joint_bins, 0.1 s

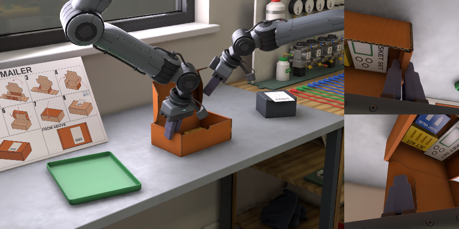R joints -6 32 -44 106 -14 -44 16, 355 -74 154, 42 37 -83, -77 63 -11, 0. L joints 25 32 -97 96 -7 -68 115, 266 108 63, 33 8 -94, -24 97 0, 9. Torso joints 763. Base. Camera -1128 787 659, 85 -42 -32, -44 -90 -1

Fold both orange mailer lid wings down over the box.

125 134 132 130 125 133 131 1 128 128 128 129 128 127 128 80 128 128 128 128
